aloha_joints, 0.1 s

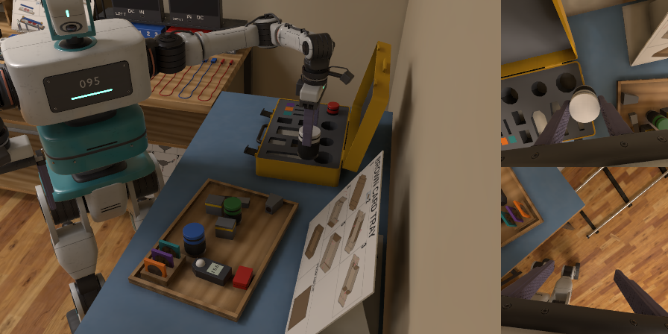R joints 118 57 -97 118 -69 97 -118, 372 -236 219, 0 0 -100, 0 -100 0, 128. L joints 84 91 -70 101 93 -103 53, 353 519 165, 0 -1 -100, 68 -73 1, 58. Torso joints 372. Base. Camera 1299 -187 934, -70 38 -60, 48 88 0
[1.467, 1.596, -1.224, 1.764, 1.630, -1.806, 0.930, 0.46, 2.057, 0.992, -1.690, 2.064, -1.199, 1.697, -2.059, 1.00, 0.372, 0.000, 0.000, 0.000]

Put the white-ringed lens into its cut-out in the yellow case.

[1.440, 1.623, -1.221, 1.635, 1.592, -1.786, 0.771, 0.38, 2.057, 0.993, -1.691, 2.065, -1.200, 1.698, -2.060, 1.00, 0.372, 0.000, 0.000, 0.000]
